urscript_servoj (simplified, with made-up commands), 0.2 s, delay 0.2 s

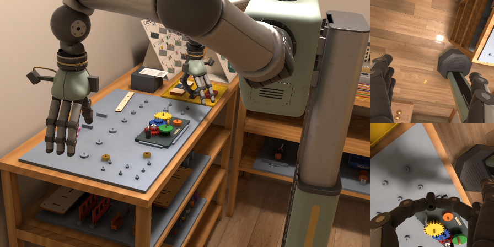R joints 93 90 -108 122 -77 -7 -25, 339 -447 105, -1 2 -100, -83 56 2, 10, tips 0 -17 128, 23 84 142, 0 11 130, -23 79 144. L joints 150 59 -142 114 -83 26 -137, 446 391 327, 0 0 -100, 0 -100 0, 126, tips 0 76 145, 23 -74 147, 0 -74 147, -23 -74 147. Torso joints 796. Base. Camera 49 1258 806, 16 -89 -43, -98 -21 6
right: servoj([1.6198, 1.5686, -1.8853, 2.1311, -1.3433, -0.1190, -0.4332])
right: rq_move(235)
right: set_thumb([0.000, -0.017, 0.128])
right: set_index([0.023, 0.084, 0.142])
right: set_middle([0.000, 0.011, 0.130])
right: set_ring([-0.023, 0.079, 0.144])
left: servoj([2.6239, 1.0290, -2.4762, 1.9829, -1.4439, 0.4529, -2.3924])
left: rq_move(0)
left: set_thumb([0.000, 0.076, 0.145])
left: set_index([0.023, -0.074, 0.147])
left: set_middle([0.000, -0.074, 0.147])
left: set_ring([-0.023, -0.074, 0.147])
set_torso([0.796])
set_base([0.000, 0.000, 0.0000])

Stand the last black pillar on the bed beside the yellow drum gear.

right: servoj([1.6872, 1.2764, -1.9693, 2.0542, -1.3072, -0.0816, -0.5744])
right: rq_move(255)
right: set_thumb([0.000, -0.013, 0.126])
right: set_index([0.023, 0.079, 0.145])
right: set_middle([0.000, 0.004, 0.126])
right: set_ring([-0.023, 0.078, 0.145])
left: servoj([2.6318, 1.0310, -2.4841, 1.9906, -1.4397, 0.4522, -2.3882])
set_torso([0.797])
set_base([0.000, 0.000, -0.0006])
